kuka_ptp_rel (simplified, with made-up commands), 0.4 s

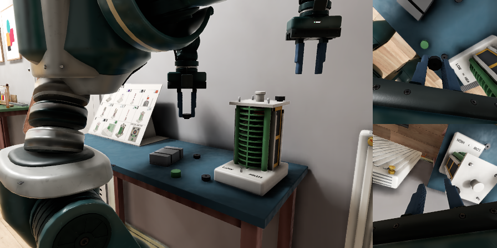R joints 110 57 -98 100 -78 97 3, 456 -287 313, 0 0 -100, -65 76 0, 36. L joints 97 14 -101 119 -88 78 153, 299 -7 190, 0 0 -100, 74 -67 0, 26. Torso joints 397. Base. Camera -184 -521 285, 67 72 -18, 73 -68 0

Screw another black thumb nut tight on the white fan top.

R: PTP_REL {A1 -0.76, A2 5.77, A3 3.20, A4 0.24, A5 -1.62, A6 3.72, A7 -40.26}
L: PTP_REL {A1 4.31, A2 -10.92, A3 5.94, A4 -20.19, A5 8.61, A6 5.64, A7 11.20}
L: GRIP(0.0)
